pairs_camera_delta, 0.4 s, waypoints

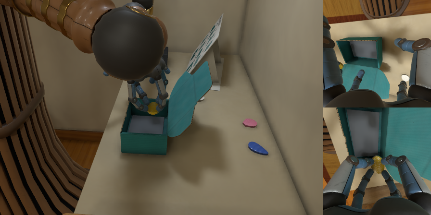R -33 -14 982, 16 84 51, 67 28 -68, 41, tips 0 -26 178, 29 0 179, 0 34 180, -27 -2 178. L -84 -125 1167, -6 96 26, -62 -24 75, 136, tips 0 78 179, 146 0 158, 0 -78 179, -138 0 164. Base. Camera 689, 3 -85 -53

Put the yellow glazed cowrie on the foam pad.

R: position x=-6 y=+49 z=+68 rotation rx=-0.2 ry=+6.3 rz=-8.0 grip=-15 thumb thumb_x=+0 thumb_y=+9 thumb_z=-5 index index_x=-16 index_y=+0 index_z=-8 middle middle_x=+0 middle_y=-17 middle_z=-8 ring ring_x=+13 ring_y=+2 ring_z=-7 | L: position x=-12 y=-33 z=+86 rotation rx=+1.4 ry=+21.5 rz=+5.4 grip=-1 thumb thumb_x=+0 thumb_y=+0 thumb_z=+0 index index_x=+0 index_y=+0 index_z=+1 middle middle_x=+0 middle_y=+0 middle_z=+0 ring ring_x=-4 ring_y=+0 ring_z=-3 | base forward=+0 left=+0 turn_left=+0.0
